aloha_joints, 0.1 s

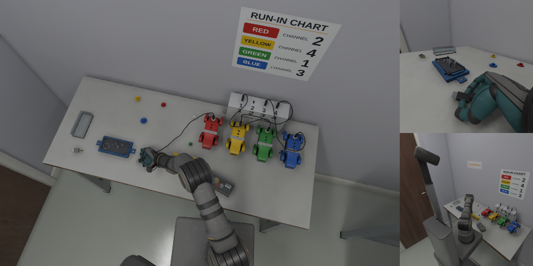R joints -29 62 7 98 -41 -33 66, 420 392 -1, -26 61 -75, 92 39 0, 7, tips 15 24 91, 15 50 92, 5 36 61. Torso joints 591. Base. Camera 61 87 1245, 38 4 -92, 10 -100 0
[-0.508, 1.075, 0.128, 1.708, -0.710, -0.578, 1.155, 0.08, 0.015, 0.024, 0.091, 0.015, 0.050, 0.092, 0.005, 0.036, 0.061, 0.591, 0.000, 0.000, 0.000]

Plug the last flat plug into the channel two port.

[-0.507, 1.083, 0.129, 1.705, -0.711, -0.578, 1.155, 0.00, 0.015, 0.029, 0.088, 0.016, 0.045, 0.089, 0.005, 0.036, 0.060, 0.590, 0.000, 0.000, 0.000]
